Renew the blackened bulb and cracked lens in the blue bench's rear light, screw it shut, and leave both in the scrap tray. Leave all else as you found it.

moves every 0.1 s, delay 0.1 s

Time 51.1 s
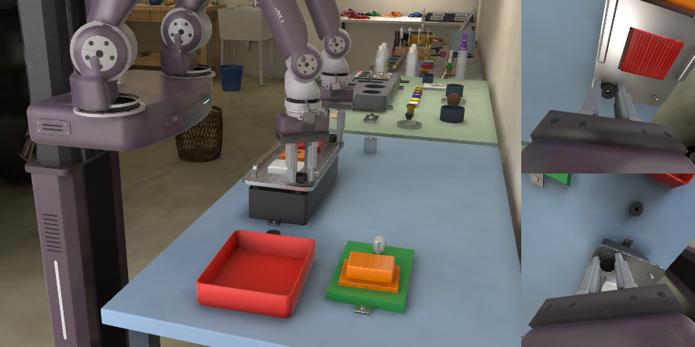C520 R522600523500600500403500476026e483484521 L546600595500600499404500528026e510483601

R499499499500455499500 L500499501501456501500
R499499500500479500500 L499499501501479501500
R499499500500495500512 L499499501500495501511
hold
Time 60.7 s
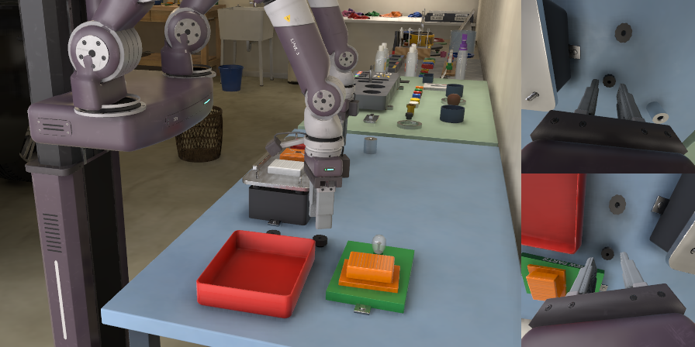C520 R528608497500600500491500600044e491495505 L553609618500600500538500592026e518493614

R467459500500523501500 L479453477500531501500
R458472500500522501500 L471461469500533501500
R459486500501518501500 L465473462500533501500
R467495500501513501500 L461484458500533501500
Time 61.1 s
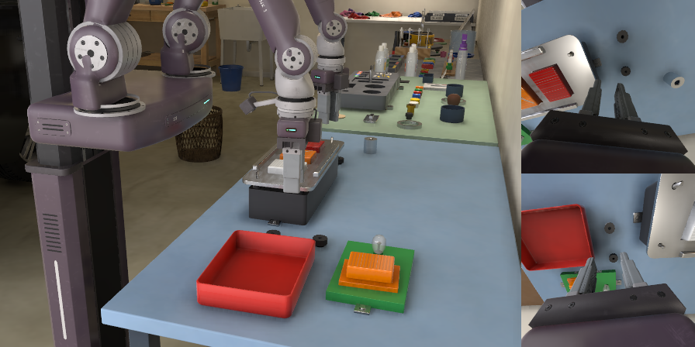C520 R517594497501600499520500598044e477479506 L544592609501600501572499570026e504477608

R478500500500508501500 L460492457499533501500
R488500500 L460497457499533501500
R494500500 L459500456499533501500
L459500456499533501500
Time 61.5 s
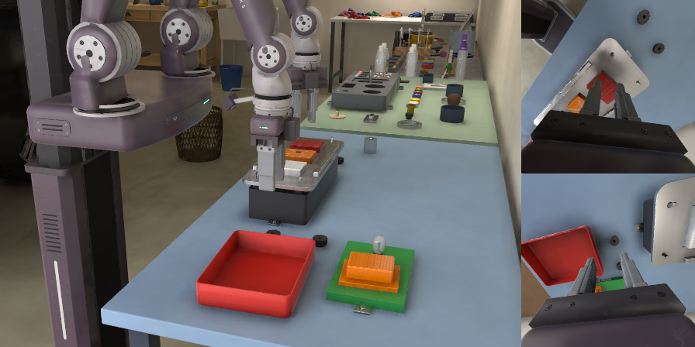C520 R506593497500600500533500595044e471475506 L526587588501600501598499521026e492471599

L460502459499532501500
L464506463499529501500
L473514472499522501500
L483522482499515501500
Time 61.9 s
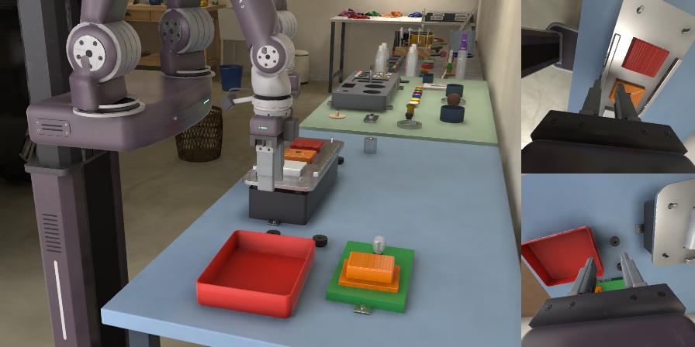C520 R506593497500600500532500595044e471475506 L510589572501600501597499477026e484469590

L492524491
L497522498
R499499501 L499515500499501500500
L498508500
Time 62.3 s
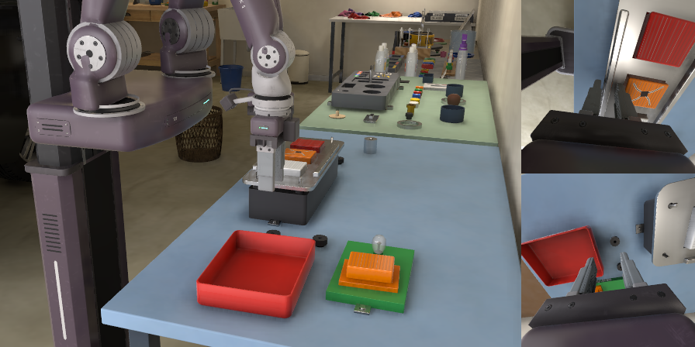C520 R506593497500600500532500595044e471475506 L507599568500600501595500468026e488475583

L498503500
hold
hold
hold
hold
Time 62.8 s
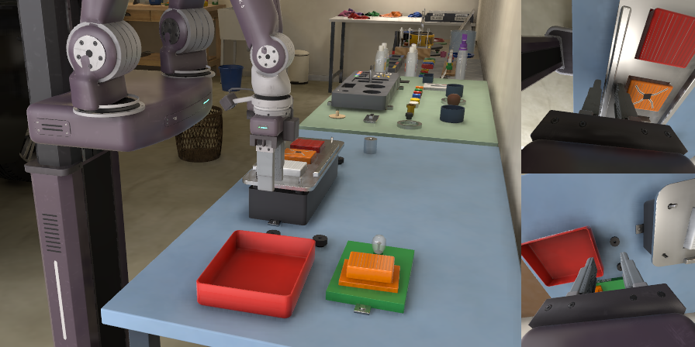C520 R506593497500600500532500595044e471475506 L507601568500600500595500467026e490477581

hold
L500500500
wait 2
L499499500500500500473
hold
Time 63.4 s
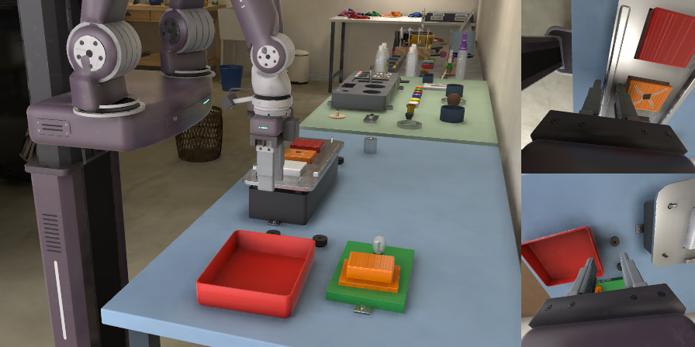C520 R506593497500600500532500595044e471475506 L507601568500600500595500467026e490477581

hold
hold
L500499501
L500494501
L499489501
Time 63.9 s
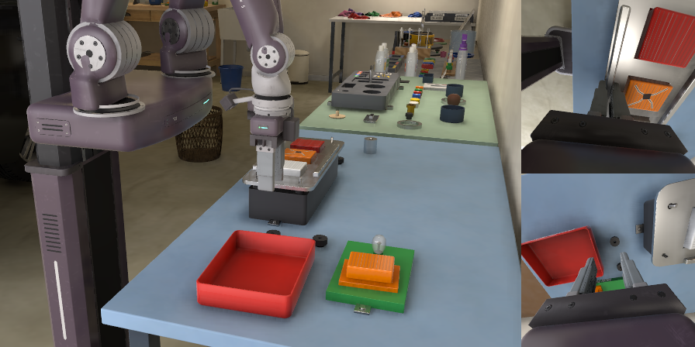C520 R506593497500600500532500595044e471475506 L507601568500600500595500467011e490477581

L499485500
L499484500
L501482501
L506479502
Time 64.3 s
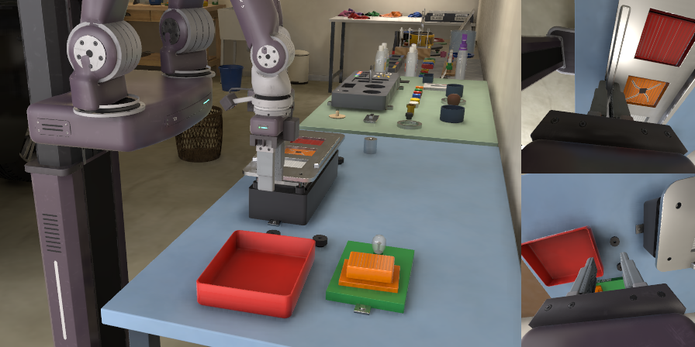C520 R506593497500600500532500595044e471475506 L507595568500600500595500467011e486473584

L520480507
R499498500 L537484511
R500492501 L550491514
R500485502 L557497516
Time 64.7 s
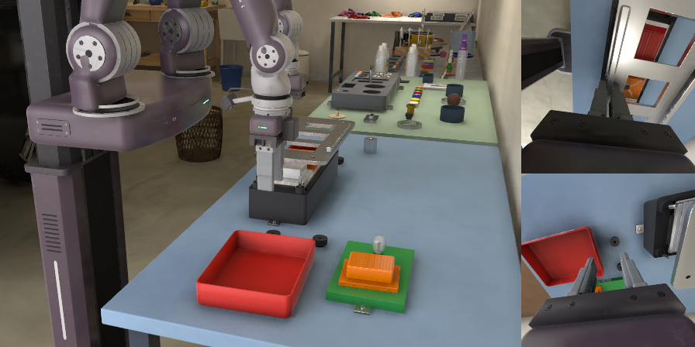C520 R506593497500600500532500595044e471475506 L516587571499600500594501467011e486470589

R500480507 L560502517
R502478515500500500528 L560506518
R506482531 L558512518
R510487546 L556518517
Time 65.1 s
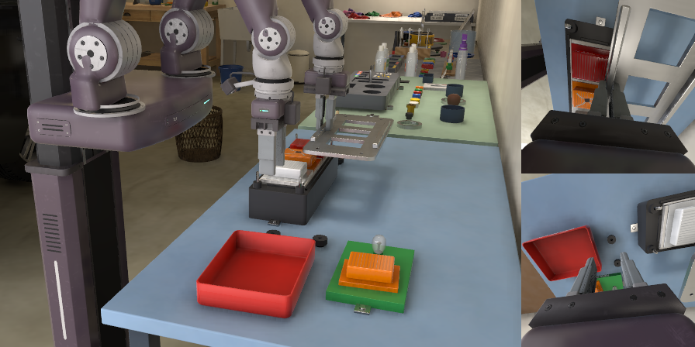C520 R507585500500600500532500595044e466471509 L541588577499600500594501467011e501476592

R513493554 L553527515
R513498557 L547535514
R513501557 L536545511
R513503557 L524549507
